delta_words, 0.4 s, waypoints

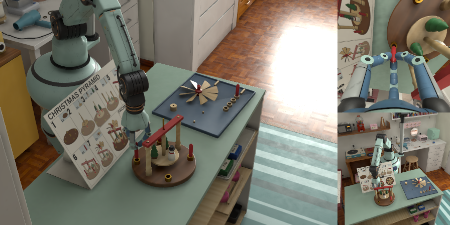R -113 1003 1194, -2 100 2, 75 2 -67, 9, tips 0 -13 146, 10 6 146, -10 6 146. Base. Camera 1114, 0 59 81, 100 0 0

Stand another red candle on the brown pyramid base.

R down 5 away 1 tipaway 0 close 9t500510495i488492493m512493493 B500500500
